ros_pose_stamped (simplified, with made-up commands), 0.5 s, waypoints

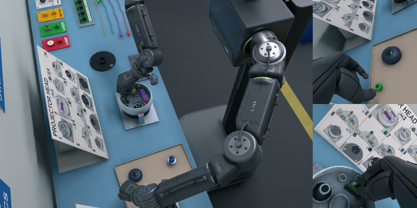R 497 -5 99, 7 0 -100, 100 1 7, 0, tips 13 34 104, 20 45 105, 5 44 105, -8 35 47, -19 35 43. L 571 386 59, 0 -1 -100, -58 81 0, 13, tips 13 -21 104, 13 -57 105, 5 -37 62, -8 -34 55, -18 -33 50. Base. Camera 599 774 1202, -15 -53 -83, -96 28 0
right_pose: {position: {x: 0.4966, y: -0.0051, z: 0.0994}, orientation: {x: 0.705, y: 0.708, z: 0.023, w: 0.026}}
right_gripper: {position: 0.0000}
right_thumb: {thumb_x: 0.0127, thumb_y: 0.0336, thumb_z: 0.1042}
right_index: {index_x: 0.0195, index_y: 0.0450, index_z: 0.1048}
right_middle: {middle_x: 0.0046, middle_y: 0.0443, middle_z: 0.1054}
right_ring: {ring_x: -0.0083, ring_y: 0.0349, ring_z: 0.0471}
right_little: {little_x: -0.0185, little_y: 0.0347, little_z: 0.0429}
left_pose: {position: {x: 0.5712, y: 0.3860, z: 0.0594}, orientation: {x: 0.305, y: -0.952, z: 0.003, w: 0.002}}
left_gripper: {position: 0.0129}
left_thumb: {thumb_x: 0.0126, thumb_y: -0.0215, thumb_z: 0.1043}
left_index: {index_x: 0.0129, index_y: -0.0574, index_z: 0.1054}
left_middle: {middle_x: 0.0048, middle_y: -0.0366, middle_z: 0.0618}
left_ring: {ring_x: -0.0082, ring_y: -0.0343, ring_z: 0.0550}
left_little: {little_x: -0.0180, little_y: -0.0332, little_z: 0.0500}
base: {forward: 0.0000, left: 0.0000, turn_left: 0.000}

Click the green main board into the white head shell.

right_pose: {position: {x: 0.4963, y: -0.0053, z: 0.0996}, orientation: {x: 0.705, y: 0.709, z: 0.026, w: 0.026}}
right_thumb: {thumb_x: 0.0139, thumb_y: 0.0478, thumb_z: 0.0981}
right_index: {index_x: 0.0189, index_y: 0.0390, index_z: 0.1024}
right_middle: {middle_x: 0.0044, middle_y: 0.0372, middle_z: 0.1020}
right_ring: {ring_x: -0.0083, ring_y: 0.0343, ring_z: 0.0476}
right_little: {little_x: -0.0184, little_y: 0.0347, little_z: 0.0425}
left_pose: {position: {x: 0.5727, y: 0.3909, z: 0.0526}, orientation: {x: 0.304, y: -0.953, z: 0.000, w: 0.001}}
left_gripper: {position: 0.0128}
left_thumb: {thumb_x: 0.0128, thumb_y: -0.0220, thumb_z: 0.1043}
left_index: {index_x: 0.0128, index_y: -0.0566, index_z: 0.1053}
left_middle: {middle_x: 0.0047, middle_y: -0.0368, middle_z: 0.0619}
left_ring: {ring_x: -0.0081, ring_y: -0.0341, ring_z: 0.0534}
left_little: {little_x: -0.0179, little_y: -0.0332, little_z: 0.0502}
base: {forward: 0.0001, left: -0.0003, turn_left: 0.000}
